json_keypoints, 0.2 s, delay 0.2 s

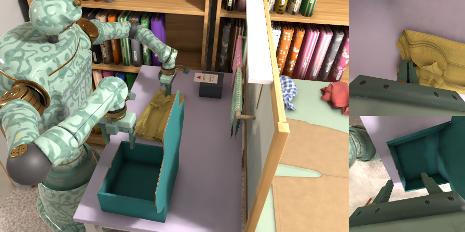R 380 -218 220, -1 0 -100, 100 -8 -1, 75. L 438 321 26, 0 1 -100, -13 -99 -1, 3. Base. Camera 668 -867 944, -13 74 -66, 99 17 0
{"right": {"points": [380.4, -217.2, 340.1, 332.2, -214.0, 220.4, 427.2, -221.2, 219.8]}, "left": {"points": [437.2, 319.9, 145.8, 436.3, 309.9, 25.7, 439.2, 332.2, 25.9]}, "base": [0.0, 0.0, 0.000]}

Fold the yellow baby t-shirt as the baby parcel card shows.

{"right": {"points": [380.5, -217.2, 339.9, 332.2, -214.0, 220.2, 427.3, -221.2, 219.6]}, "left": {"points": [435.4, 303.6, 176.1, 434.3, 295.2, 55.8, 437.6, 320.6, 56.7]}, "base": [0.1, 0.2, 0.000]}
